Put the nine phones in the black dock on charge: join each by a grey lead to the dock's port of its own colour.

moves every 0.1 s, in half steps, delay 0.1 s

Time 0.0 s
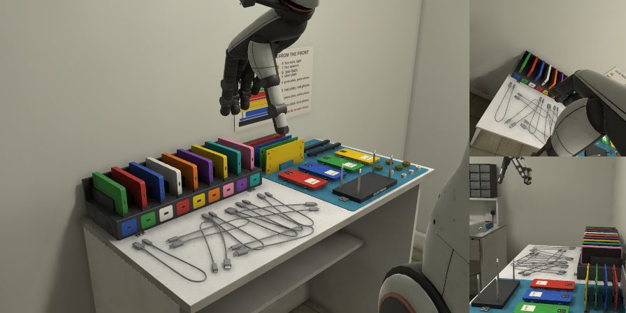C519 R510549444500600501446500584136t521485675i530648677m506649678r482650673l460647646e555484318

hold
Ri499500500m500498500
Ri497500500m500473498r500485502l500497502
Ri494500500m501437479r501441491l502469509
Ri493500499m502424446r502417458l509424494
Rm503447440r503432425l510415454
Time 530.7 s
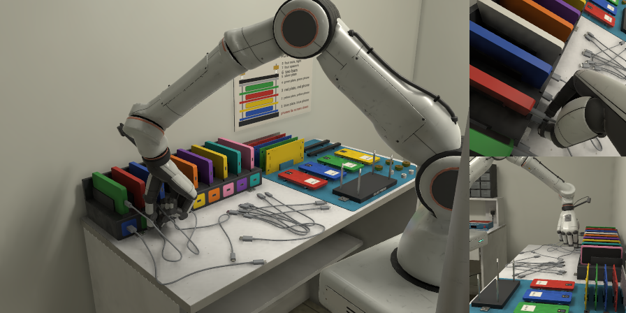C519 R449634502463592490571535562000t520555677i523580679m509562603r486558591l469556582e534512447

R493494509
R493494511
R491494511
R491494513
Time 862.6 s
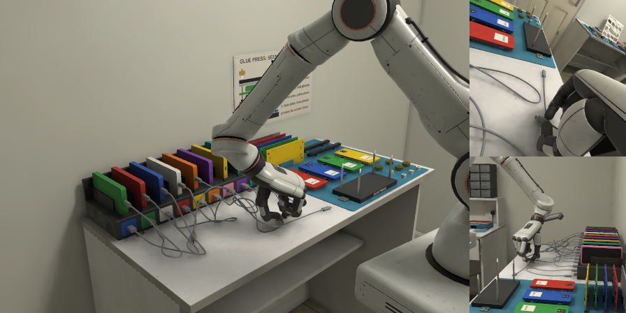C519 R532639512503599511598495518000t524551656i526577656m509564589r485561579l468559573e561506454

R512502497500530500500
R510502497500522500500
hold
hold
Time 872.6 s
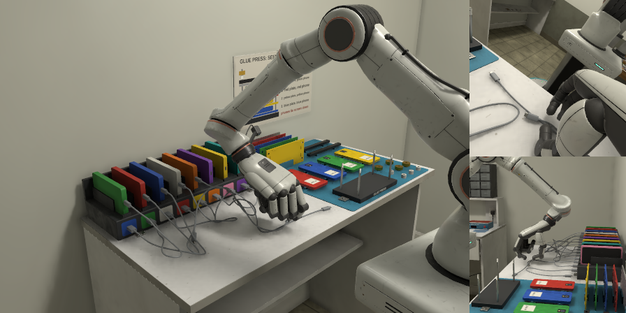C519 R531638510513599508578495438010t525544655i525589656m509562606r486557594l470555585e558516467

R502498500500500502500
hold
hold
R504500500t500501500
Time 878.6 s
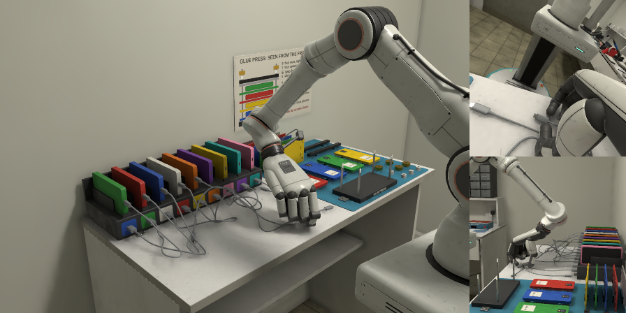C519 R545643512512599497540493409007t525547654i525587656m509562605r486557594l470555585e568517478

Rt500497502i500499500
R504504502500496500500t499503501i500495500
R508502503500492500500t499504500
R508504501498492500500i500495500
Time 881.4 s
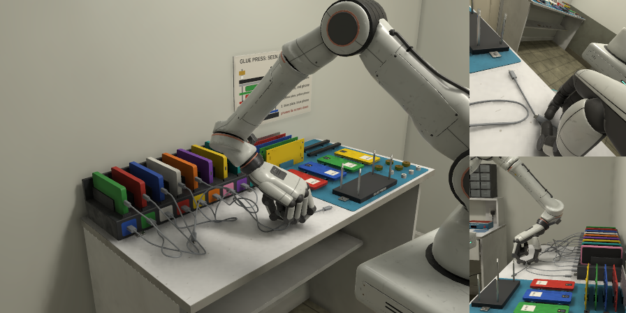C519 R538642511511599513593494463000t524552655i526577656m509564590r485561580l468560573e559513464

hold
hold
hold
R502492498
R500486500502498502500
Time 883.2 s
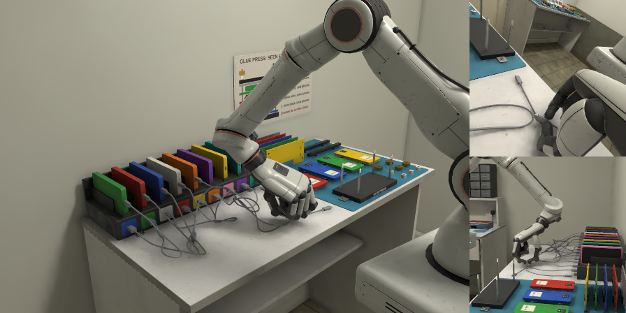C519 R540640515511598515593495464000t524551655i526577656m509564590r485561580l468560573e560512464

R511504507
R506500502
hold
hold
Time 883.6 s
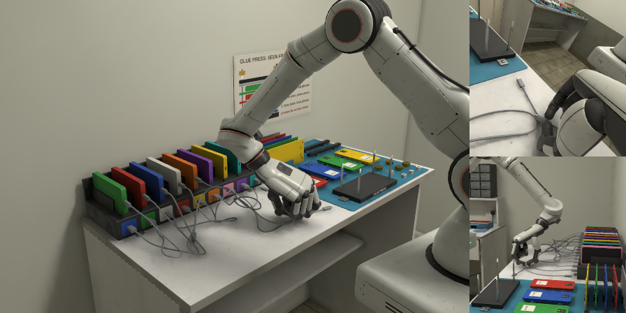C519 R542641517512598515592495462000t524551655i526577656m509564590r485561580l468560573e561512465

hold
R502502498
R502504498
R502504498
R502504500
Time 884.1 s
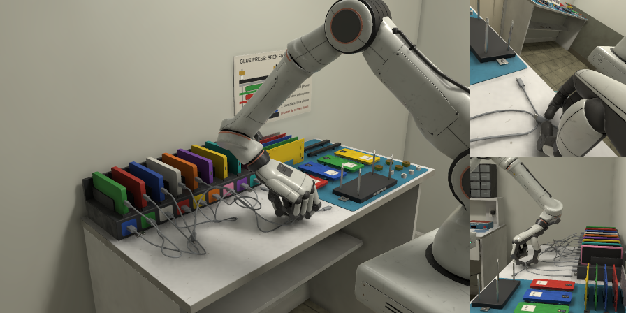C519 R542641517512598515592495462000t524551655i526577656m509564590r485561580l468560573e561512465

R502504500
hold
hold
hold
R502500498502500500500t500503499i500497499
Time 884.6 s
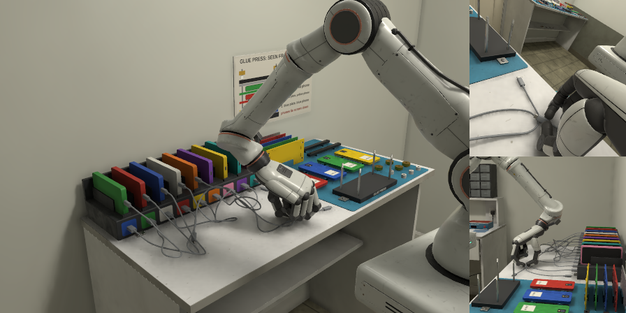C519 R542642517512598515592495462000t524552655i526577656m509564590r485561580l468560573e560513465

R502500498502500498500t499500500i500499500
R502502500504500498500t500499500i500501500
R502502500504500498500t500498500i500502500
R502502500506498498500t501497500i500503500
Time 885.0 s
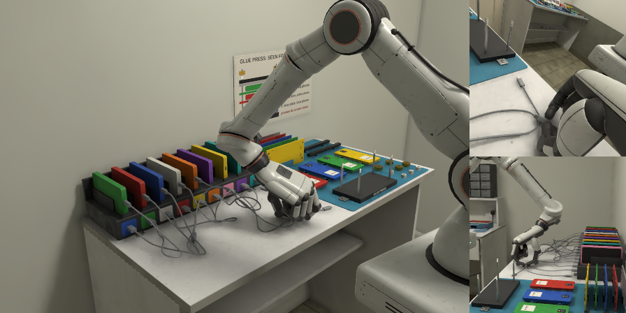C519 R542642517513598517592495462000t524551655i526578656m509564590r485561580l468560573e560513465

R502502500508498499500t500497500i499503500
R502502500506500498500t501496501
R502502502504500498500t500496501i500501500
R502502502
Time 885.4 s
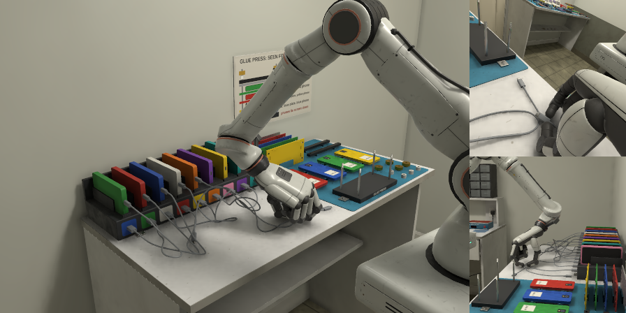C519 R542643517514597522592495462002t524549654i526581656m509564590r485561580l468560573e559513464

R502502500502500500500t500496502
Rt500496502
Rt500495503
hold
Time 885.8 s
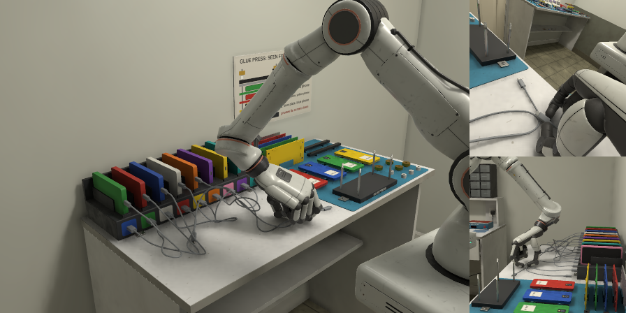C519 R542643517514596523592496462003t524549653i526582656m509564590r485561580l468560573e559513464

R502500502500506500500t500495503
R502502502500514500500t500495503
R502502504500520500500t500496503i500501500m500499504r500499502l500499502
R504504504500518500500t500497503i499502500m500498509r500500505l501497507
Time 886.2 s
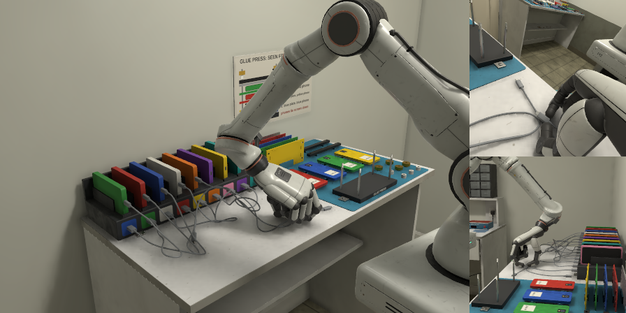C519 R542643517515596522590496456004t524548654i526582656m509564590r485561580l468560573e559513465

R504504504500514500500t501498503m500498511r500498505l501498505
Rm499499509r500497509l502498507
Rm499500506l501499505
Rt502498503r500499507l501498504
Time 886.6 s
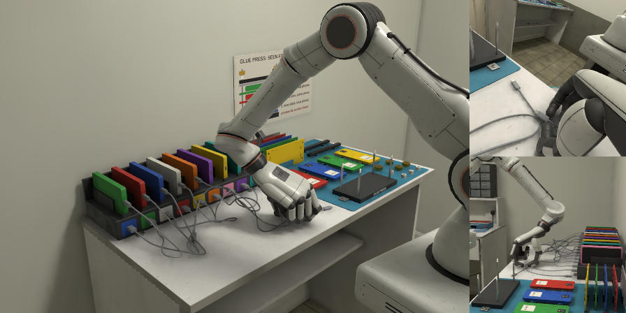C519 R542643518517596521586496449003t523549654i525584656m509561602r485558589l469556581e559515467

Rm500501503r500500503l500500502
Ri500499500r500500502l501500502
hold
Rm500500501
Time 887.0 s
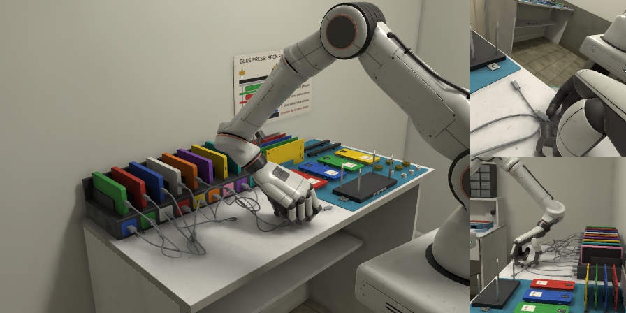C519 R542642518517596521586496449003t524549655i525584657m509562605r486557593l469556584e559515467

R506502502496504500500t502498502
R508500505492510503500
R509500509492518505500
R509502511492522505500
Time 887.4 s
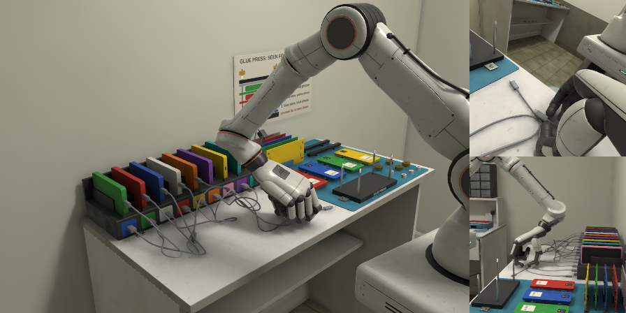C519 R543642518516597517583496445003t525549655i525584657m509562605r486557593l470556584e560516468

R509502511492520505500
R509502509494514504500t501499501
R508504505496510502500
hold
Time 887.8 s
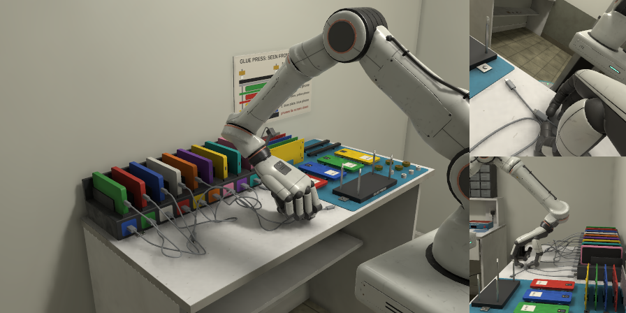C519 R544642519515598510576495435002t525549655i525584657m509562605r486557593l470556584e562518473

hold
hold
R504498500502500500500t501495501i500503500
R504492500502500502500t501494501
R506490500500502502500t501494501
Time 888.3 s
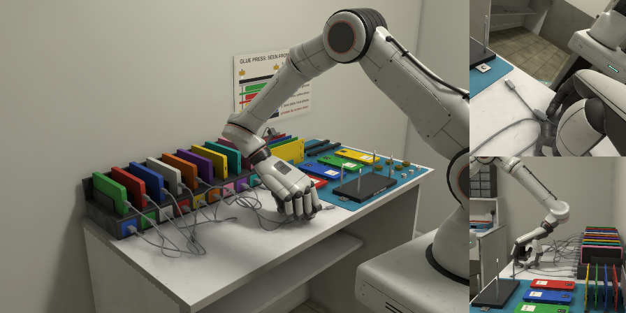C519 R544642520515598510575495434003t525549655i525585657m509562605r486557593l470556584e562518473

R506492502498506504500t499499500
R509496507496510504500t499502499
R511496509496512504500
R509498507496508504500
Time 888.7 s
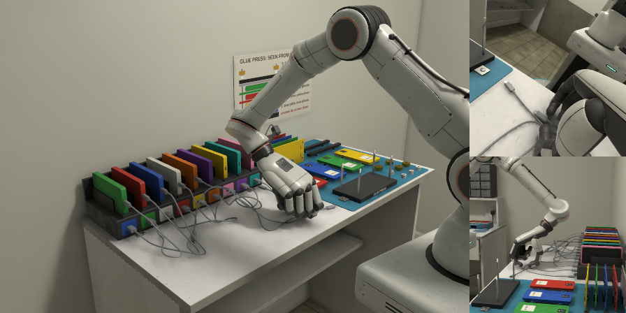C519 R545641520513599508573496431008t525545655i525587657m509562605r486557593l470556584e564517474

R508500505
hold
hold
hold
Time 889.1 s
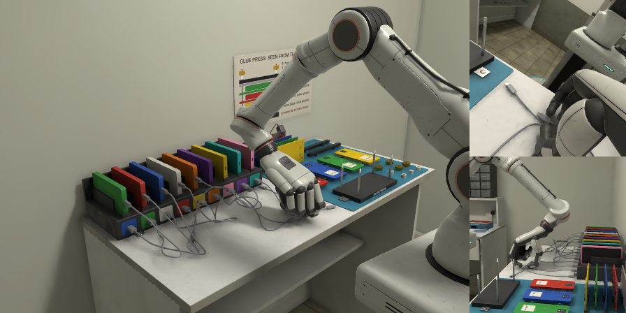C519 R546641521512599506570496429007t525546655i525587657m509562605r486557593l470556584e565517475

R502498496498504502500i500499500
R504496494498508502500t500503499i500496499m500500498r500500499l500500499
R506498494500506500500t500501500i500499500m499500500r500500501l501500500
R506500494500504500500t500504498i500496498m500500498r500500499l501500499
R504502496t500501500i500500501m500500501r500500501l501500501
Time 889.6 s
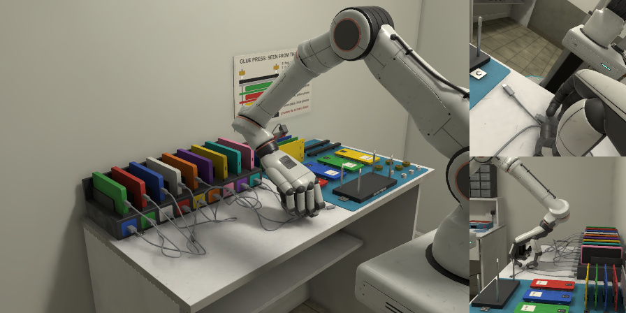C519 R546641521512599505568496426004t525548654i525585656m509562604r486557593l470556584e566517476

R502504500500502500500t500501499i500498499r500500499l500500499
Rt500499501i500501501r500500501l500500501
hold
R502498498
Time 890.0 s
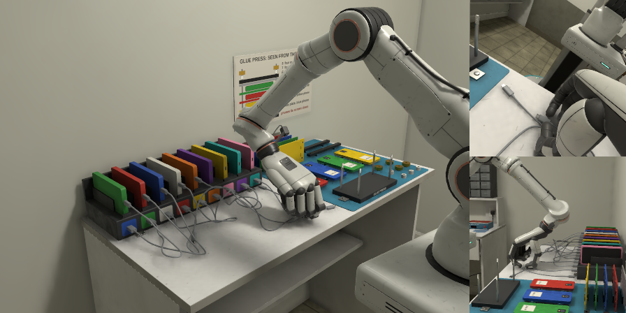C519 R546642520512599504566495425002t525549654i526584656m509561605r486557593l470556584e566518476

hold
hold
R502502498
R502504498
R502504498
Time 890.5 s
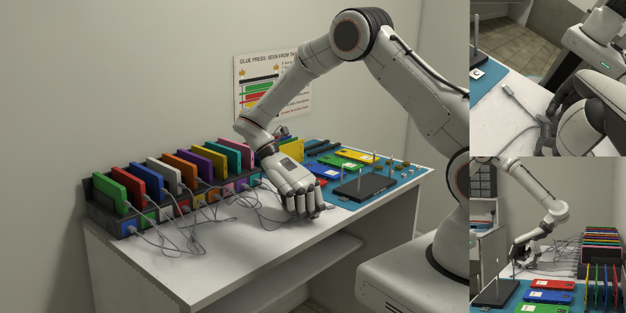C519 R547642520512599504566495425003t525549654i526585657m509561605r486557594l470556585e566518476

R502502500
hold
R502502498
R502502498
Rt499499502
Rt499502501i500497500
Rt499504501i500495500
Ri500495500
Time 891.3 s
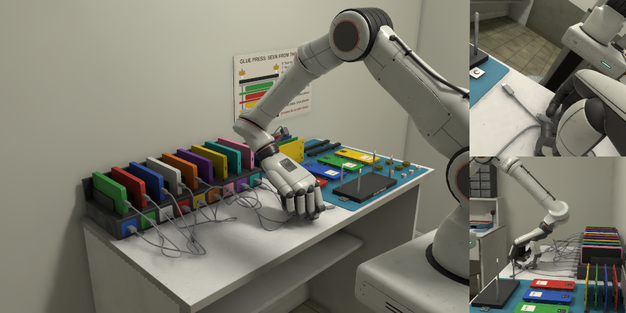C519 R546643520512599505567496425002t525550654i526584657m509561605r486557594l470556585e566518476

Rt500503501i501495500
R504500496t500499500i500498499
Rt500502499i500496498m500500498r500500497l501500498
Rt500504498i500495497m500500495r500500496l501500496
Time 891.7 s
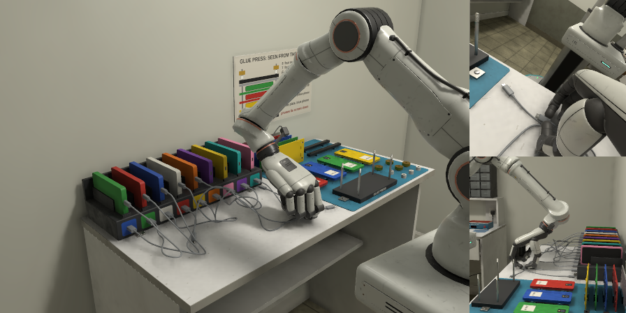C519 R546642520512599505567496425000t524551655i526580657m509561605r486557594l470556585e566518476

Ri501496498r500500496
Rm500500495r500500496l501501496
Rm500500496r500500496l501501496
Rm500500496r500501496
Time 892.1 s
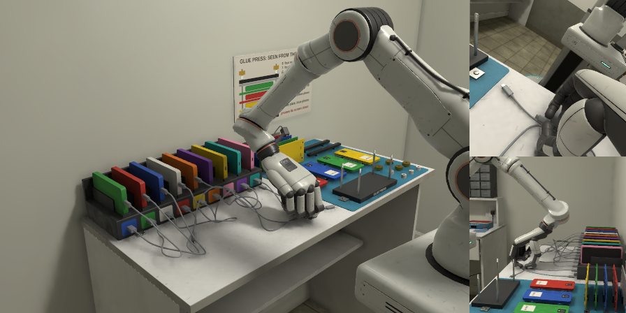C519 R547642520512599505566496425000t524552654i526578656m509562600r486557589l470556581e566518476

R502502500m500500496r500501496l500501497
Rm500500496r500501496l500501497
hold
Rm500501498r500502498l500501498
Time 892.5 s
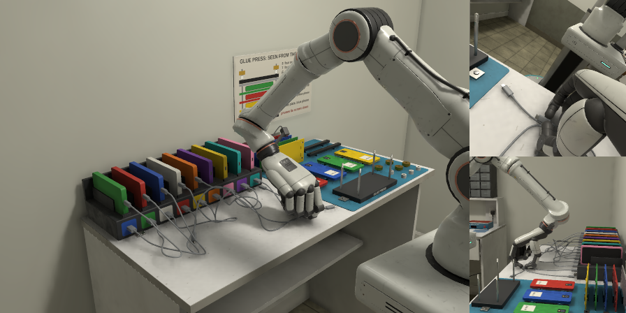C519 R547642520512599504566495425000t524552654i526578656m509562594r486558584l470558576e566518476

R502502498
R502500496502500500500r499502499
R504498494l501500500
R504492496502500498500
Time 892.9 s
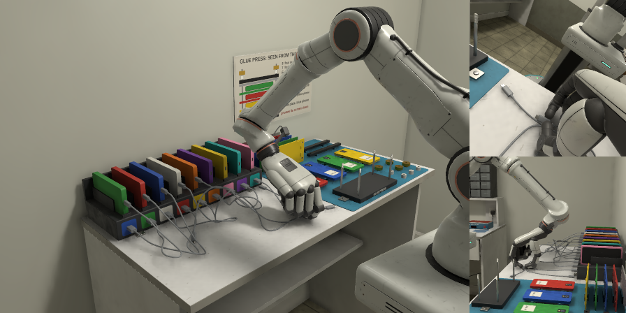C519 R547642520512599505566496425000t524552654i526578656m509563592r486560582l469559574e566517476

R502488498502500496500
R500488500502502496500
R500492500502502498500t501504498i500496499m500501498r500501498l500500499
R502494500502502498500
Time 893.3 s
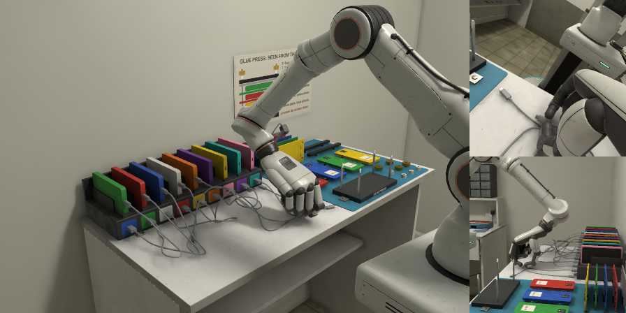C519 R547641520514599507566496425000t524552654i526578656m509563592r486560582l470559574e566517475

hold
hold
Rt501505498m500500499r500501499l500501499
hold
R500498502502502498500
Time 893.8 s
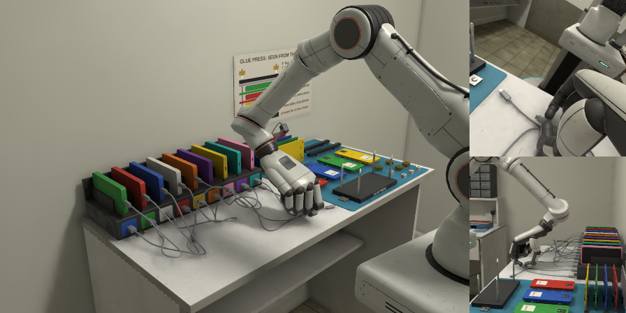C519 R547640520515599507565496424000t524551655i526578656m509564590r486561580l469559573e566516475

R498496504504502494500
R494496506507504493500
R492500505509504491500
R496504504
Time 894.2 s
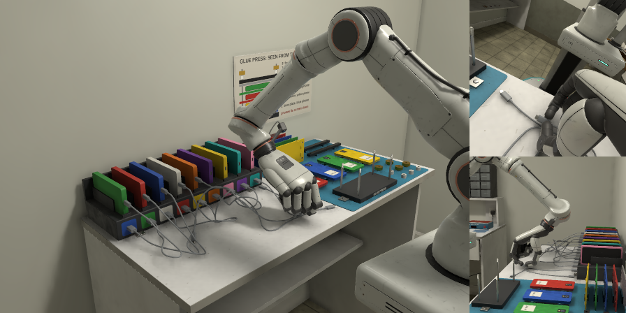C519 R546640521518598510564496423000t524551655i526578656m509564589r486561580l468560572e564518475

R500504502
hold
hold
hold
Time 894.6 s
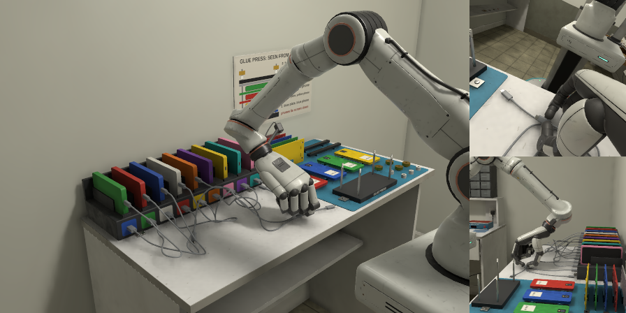C519 R546640522521597512563496422000t524551655i526578656m509564589r486561580l468560572e563519475

R502500498
R504502498
R504504498500502500500
R502504498
R502504498
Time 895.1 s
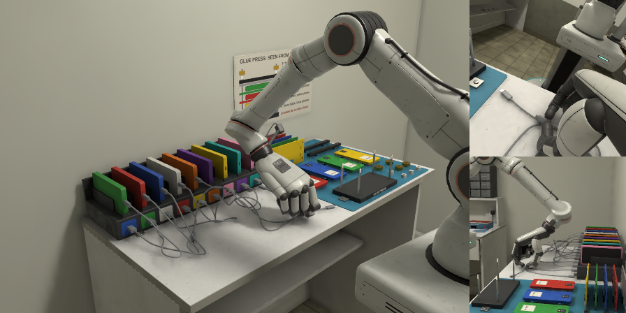C519 R546641522521597512562496422000t524551655i526578656m509564589r486561580l468560572e563519476

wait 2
R502498500
hold
R502498500500500498500t500502499i500498499
R500498500500498496500t501500500i500499500
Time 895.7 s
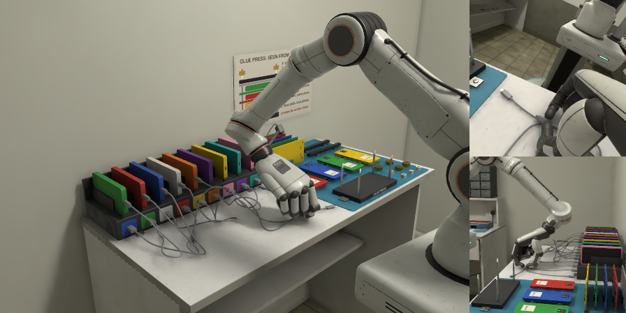C519 R546642522521597512562496422000t524551655i526578656m509564589r486561580l468560572e563520476

R498498500502498496500t500499500i500501500
R500500500t500498500i500502500
R500502500t500497500i500503500
R500504500t500497500i500503500
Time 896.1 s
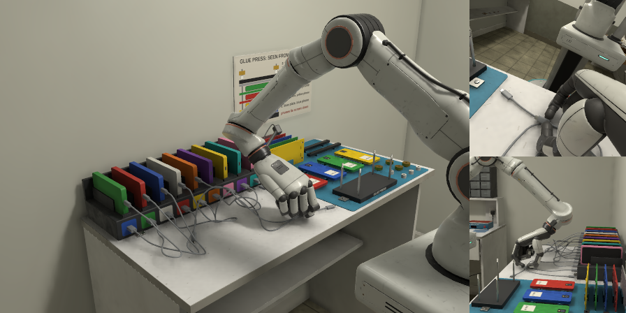C519 R546642522523596513563495422000t524550655i526579656m509564589r486561580l468560572e562521476

Rt500499500
R502502500
hold
hold
